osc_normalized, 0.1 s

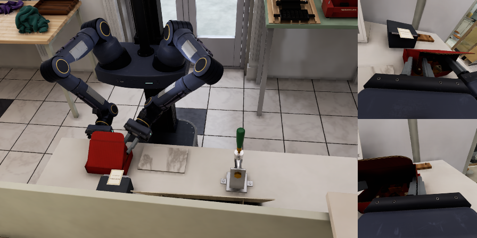R 563 -108 822, 100 -2 -9, -2 -100 -2, 1. L 553 37 834, 85 -41 -33, -35 -91 22, 25. Base. Camera 1373 471 1835, -70 -17 -69, -16 98 -7

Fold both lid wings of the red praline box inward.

[0.000, 0.000, 0.000, 0.000, 0.000, 0.000, 0.95, -0.074, 0.048, 0.029, 0.003, 0.006, -0.009, 0.26, 0.000, 0.000, 0.000]
